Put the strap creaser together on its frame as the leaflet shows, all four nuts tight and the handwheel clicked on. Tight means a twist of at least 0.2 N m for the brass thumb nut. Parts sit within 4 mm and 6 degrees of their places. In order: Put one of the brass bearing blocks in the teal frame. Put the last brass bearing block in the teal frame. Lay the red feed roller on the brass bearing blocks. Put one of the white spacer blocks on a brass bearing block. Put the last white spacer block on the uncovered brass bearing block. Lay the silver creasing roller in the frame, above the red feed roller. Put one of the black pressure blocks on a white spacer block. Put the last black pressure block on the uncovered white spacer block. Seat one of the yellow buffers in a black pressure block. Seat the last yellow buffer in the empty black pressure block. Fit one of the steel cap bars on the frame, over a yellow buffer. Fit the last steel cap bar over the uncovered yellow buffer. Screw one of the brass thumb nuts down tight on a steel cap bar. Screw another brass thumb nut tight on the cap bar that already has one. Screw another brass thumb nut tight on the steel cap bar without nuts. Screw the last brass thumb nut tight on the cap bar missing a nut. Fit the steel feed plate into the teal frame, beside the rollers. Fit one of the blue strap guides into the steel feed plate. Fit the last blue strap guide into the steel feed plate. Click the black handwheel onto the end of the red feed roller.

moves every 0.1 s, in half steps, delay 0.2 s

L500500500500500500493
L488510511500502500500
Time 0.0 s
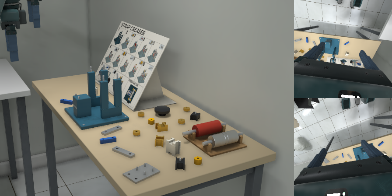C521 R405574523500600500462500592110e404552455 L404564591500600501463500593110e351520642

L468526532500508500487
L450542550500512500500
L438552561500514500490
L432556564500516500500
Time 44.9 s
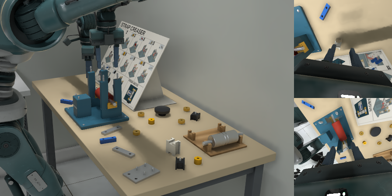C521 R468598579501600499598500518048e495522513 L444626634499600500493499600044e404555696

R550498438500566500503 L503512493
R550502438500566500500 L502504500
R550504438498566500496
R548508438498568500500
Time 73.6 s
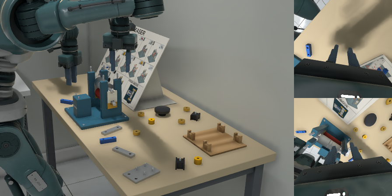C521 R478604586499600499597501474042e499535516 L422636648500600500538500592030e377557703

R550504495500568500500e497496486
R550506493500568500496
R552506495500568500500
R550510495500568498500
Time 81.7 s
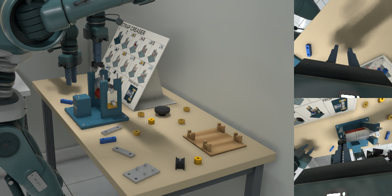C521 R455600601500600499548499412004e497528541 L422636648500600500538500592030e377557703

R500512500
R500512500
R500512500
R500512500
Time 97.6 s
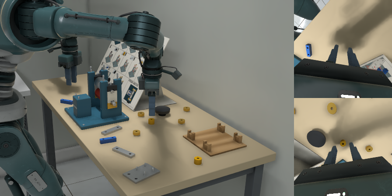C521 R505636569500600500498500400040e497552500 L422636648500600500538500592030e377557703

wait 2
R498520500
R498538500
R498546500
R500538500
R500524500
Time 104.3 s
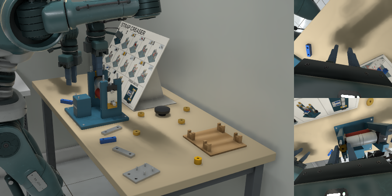C521 R455612601501600500548499412029e499539543 L422636648500600500538500592030e377557703

R500476500
R502448498
R510432488500506500500
R521430475500512500500
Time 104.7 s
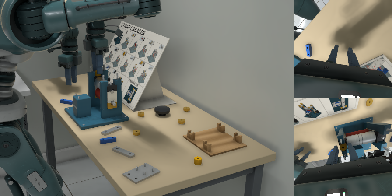C521 R455606601501600500548499412030e498537542 L422636648500600500538500592030e377557703

R540452450500520500500
R558482428500530500505
R567502415498536500500
R571508412498536500500
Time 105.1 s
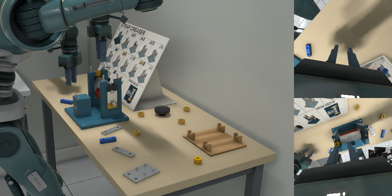C521 R463596592501600500534500406031e499532526 L422636648500600500538500592030e377557703

R571510412500536500500e481512377
R569512413500536500500
R567514415498536500500
R567516415498536500500
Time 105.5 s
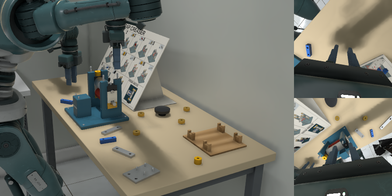C521 R478598573501600500508500400035e496535500 L422636648500600500538500592030e377557703

R571520414498538498500
R569522415500538498500
R568526417500536500500
R567530415500536500504
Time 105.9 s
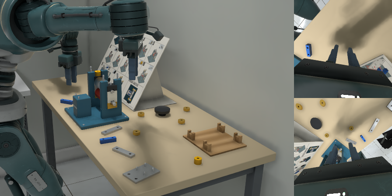C521 R491602558500600499484499401035e489540485 L422636648500600500538500592030e377557703

R566534418498536500500
R564538420498536498500
R563542422500536498500
R562544421500536500500
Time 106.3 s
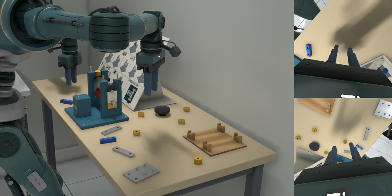C521 R507609538500600500455499411039e477547469 L422636648500600500538500592030e377557703

R564546420500536500500
R565546422500536498500
R561546423498536498500
R561546423498536500500
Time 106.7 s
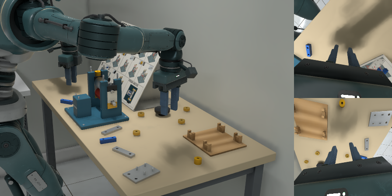C521 R519618524499600500436499423039e473549466 L422636648500600500538500592030e377557703

R563548422500536500500e510500506
R560546427500536498500e512500510
R545542445500526498500e515502511
R524538470500514498500e512506510
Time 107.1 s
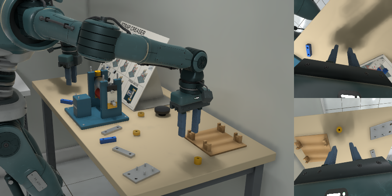C521 R533629505499600500416499446039e474550466 L422636648500600500538500592030e377557703

R512524489500506498500e510502508
R505514495
hold
R500502500500500500500
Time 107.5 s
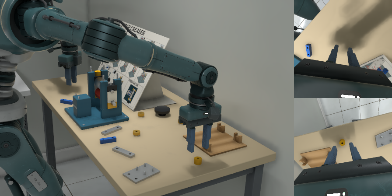C521 R537635501499600500412499452039e476550468 L422636648500600500538500592030e377557703

hold
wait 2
R500520502
R501540504
R501548504
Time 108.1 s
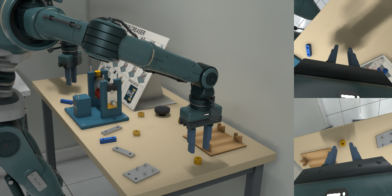C521 R537635501500600500412499452039e476550468 L422636648500600500538500592030e377557703

R500540502500500500474
R500524500
hold
hold
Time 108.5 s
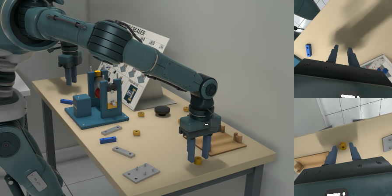C521 R537644502499600500412499452034e479552471 L422636648500600500538500592030e377557703

hold
hold
R500494500
R498470502500500500490
R492446508500494500500
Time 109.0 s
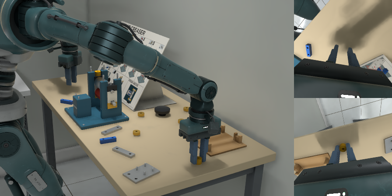C521 R537645502499600500412499452021e479553471 L422636648500600500538500592030e377557703

R470434531500480500500
R449434556500464500500
R440436571500456502500
R436440572500454502500
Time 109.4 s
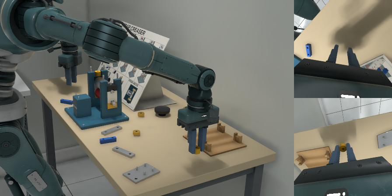C521 R533633506500600500417500444021e474550466 L422636648500600500538500592030e377557703

R434440572500452502500
R434440572500452502500
R433444574500452502500
R433448576500454502500
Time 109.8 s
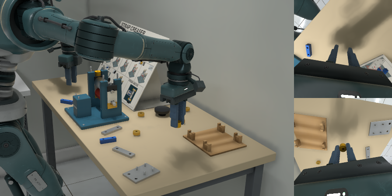C521 R519620521500600500442500419021e472549465 L422636648500600500538500592030e377557703

R430450579500452502500e523482519
R428456580500452502500e531478530
R428462580500452500500e536476535
R426466582500452500500
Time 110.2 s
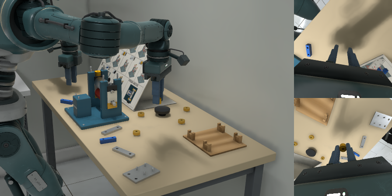C521 R506610535500600500469500405021e475547467 L422636648500600500538500592030e377557703

R424472583500452502500
R424478583500452502500
R425482584502454502500
R425484584502454502500
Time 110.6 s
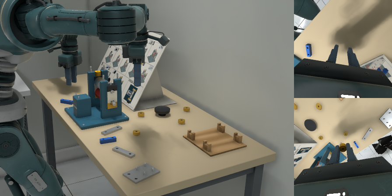C521 R488602554501600499509499400021e487541482 L422636648500600500538500592030e377557703

R428492580500456502500e545472601
R436500570500462502500e533476603
R459520544500476500500
R484534518502490500500
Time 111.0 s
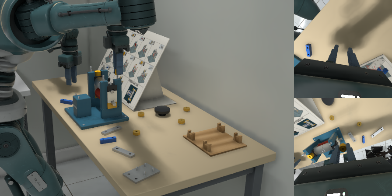C521 R473600571500600499541499409021e497535503 L422636648500600500538500592030e377557703

R497530505
R500516500
R500506500500500500500
hold
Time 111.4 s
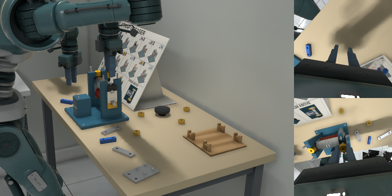C521 R469605575500600500548499412021e498537507 L422636648500600500538500592030e377557703

hold
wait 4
R500502500
R502506500
R502510500498500500500
